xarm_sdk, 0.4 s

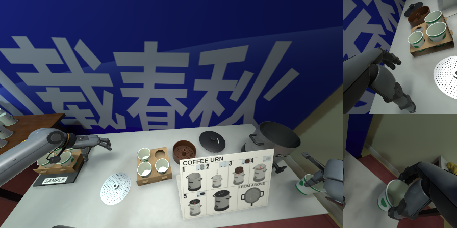R 397 -619 128, -1 0 -100, 32 -95 0, 65, tips 17 7 123, 27 88 124, 6 89 124, -13 41 61. L 401 424 167, -1 0 -100, -73 69 1, 94, tips 17 8 123, 29 -102 124, 6 -102 125, -13 -41 66. Base. Camera 134 10 708, 75 9 -66, 12 -99 0
right.set_servo_cartesian([397.3, -619.5, 127.8, 180.0, 0.4, 18.5])
right.set_gripper_position(573)
right.move_thumb(16.5, 7.4, 123.4)
right.move_index(27.4, 88.3, 124.3)
right.move_middle(5.6, 89.0, 124.5)
right.move_ring(-13.3, 40.8, 61.4)
left.set_servo_cartesian([400.5, 423.6, 167.4, 179.5, -0.5, -133.3])
left.set_gripper_position(830)
left.move_thumb(16.8, 8.4, 123.3)
left.move_index(28.7, -102.0, 124.5)
left.move_middle(5.6, -101.6, 124.7)
left.move_ring(-13.1, -40.5, 66.2)
base.move(0.0, 0.0, 0.0)

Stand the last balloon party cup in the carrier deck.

right.set_servo_cartesian([397.4, -620.4, 132.9, 180.0, 0.5, 18.5])
right.set_gripper_position(560)
right.move_thumb(17.5, 9.3, 123.4)
right.move_index(27.3, 87.2, 124.3)
right.move_middle(5.6, 89.2, 124.1)
right.move_ring(-13.3, 40.8, 63.3)
left.set_servo_cartesian([400.5, 423.5, 167.2, 179.5, -0.5, -133.3])
left.set_gripper_position(827)
left.move_thumb(17.0, 8.4, 123.4)
left.move_index(28.6, -101.9, 124.5)
left.move_middle(5.6, -101.8, 124.7)
left.move_ring(-13.2, -40.6, 65.4)
